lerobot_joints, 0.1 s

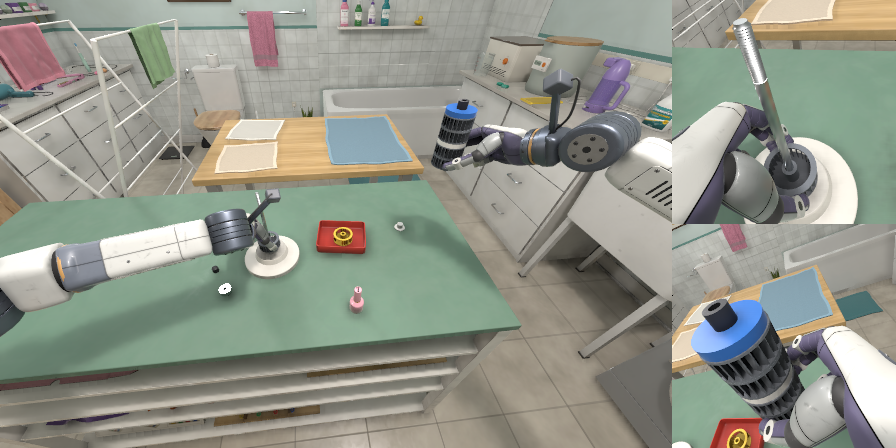R joints 76 76 -64 107 87 -40 71, 602 -286 1126, 27 77 -57, 94 -33 0, 49, tips 14 13 124, 24 76 125, 6 77 125, -10 43 56, -22 42 51. L joints 77 41 -92 108 34 -73 121, 616 131 902, 26 -36 -90, -81 -58 0, 49, tips 15 -14 124, 24 -77 125, 6 -77 125, -10 -43 56, -22 -41 51. Torso joints 669. Base. Camera 133 -8 1387, 73 -7 -68, -9 -100 0
{"right_j1.pos": 75.9, "right_j2.pos": 76.1, "right_j3.pos": -63.7, "right_j4.pos": 107.2, "right_j5.pos": 87.4, "right_j6.pos": -40.4, "right_j7.pos": 70.6, "right_grip.pos": 51, "right_thumb_x.pos": 14.3, "right_thumb_y.pos": 13.2, "right_thumb_z.pos": 124.5, "right_index_x.pos": 23.9, "right_index_y.pos": 76.5, "right_index_z.pos": 125.1, "right_middle_x.pos": 5.9, "right_middle_y.pos": 77.1, "right_middle_z.pos": 125.4, "right_ring_x.pos": -10.3, "right_ring_y.pos": 42.9, "right_ring_z.pos": 55.8, "right_little_x.pos": -21.9, "right_little_y.pos": 41.6, "right_little_z.pos": 50.7, "left_j1.pos": 77.4, "left_j2.pos": 41.5, "left_j3.pos": -91.5, "left_j4.pos": 107.7, "left_j5.pos": 33.9, "left_j6.pos": -73.1, "left_j7.pos": 120.7, "left_grip.pos": 51, "left_thumb_x.pos": 15.1, "left_thumb_y.pos": -13.6, "left_thumb_z.pos": 124.4, "left_index_x.pos": 24.3, "left_index_y.pos": -77.3, "left_index_z.pos": 125.2, "left_middle_x.pos": 6.2, "left_middle_y.pos": -77.5, "left_middle_z.pos": 125.3, "left_ring_x.pos": -9.9, "left_ring_y.pos": -42.9, "left_ring_z.pos": 55.8, "left_little_x.pos": -21.9, "left_little_y.pos": -41.4, "left_little_z.pos": 50.8, "t1.pos": 669.2, "forward.pos": 0.0, "left.pos": 0.0, "turn_left.pos": 0.0}

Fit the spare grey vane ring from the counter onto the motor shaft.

{"right_j1.pos": 75.9, "right_j2.pos": 76.1, "right_j3.pos": -63.6, "right_j4.pos": 107.2, "right_j5.pos": 87.4, "right_j6.pos": -40.4, "right_j7.pos": 70.6, "right_grip.pos": 35, "right_thumb_x.pos": 16.2, "right_thumb_y.pos": 36.3, "right_thumb_z.pos": 120.6, "right_index_x.pos": 23.2, "right_index_y.pos": 66.3, "right_index_z.pos": 123.3, "right_middle_x.pos": 5.8, "right_middle_y.pos": 65.9, "right_middle_z.pos": 122.4, "right_ring_x.pos": -10.5, "right_ring_y.pos": 43.2, "right_ring_z.pos": 55.6, "right_little_x.pos": -21.2, "right_little_y.pos": 40.8, "right_little_z.pos": 51.2, "left_j1.pos": 76.5, "left_j2.pos": 41.3, "left_j3.pos": -91.8, "left_j4.pos": 107.2, "left_j5.pos": 32.9, "left_j6.pos": -72.6, "left_j7.pos": 121.1, "left_grip.pos": 35, "left_thumb_x.pos": 16.0, "left_thumb_y.pos": -28.6, "left_thumb_z.pos": 122.5, "left_index_x.pos": 23.5, "left_index_y.pos": -69.0, "left_index_z.pos": 124.2, "left_middle_x.pos": 6.1, "left_middle_y.pos": -70.2, "left_middle_z.pos": 123.0, "left_ring_x.pos": -10.2, "left_ring_y.pos": -42.3, "left_ring_z.pos": 56.1, "left_little_x.pos": -21.6, "left_little_y.pos": -41.4, "left_little_z.pos": 50.7, "t1.pos": 669.3, "forward.pos": 0.0, "left.pos": 0.1, "turn_left.pos": 0.0}
